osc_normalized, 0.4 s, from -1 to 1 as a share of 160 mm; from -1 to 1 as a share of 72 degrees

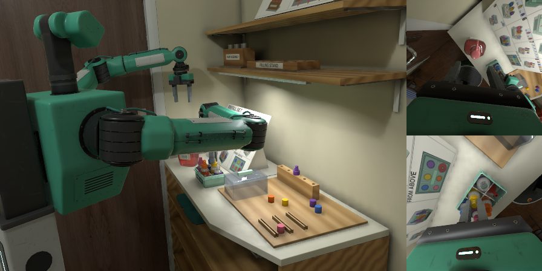R 630 5 896, 1 0 -100, -95 -31 -1, 14. L 697 253 1129, 1 -1 -100, 33 -94 1, 64. Base. Camera -316 -936 1347, 67 70 -25, 71 -70 -6

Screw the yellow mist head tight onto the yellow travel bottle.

[-0.001, 0.001, -0.028, 0.000, 0.000, 0.000, 1.00, 0.000, 0.000, 0.000, 0.000, 0.000, 0.000, -0.16, 0.000, 0.000, 0.000]
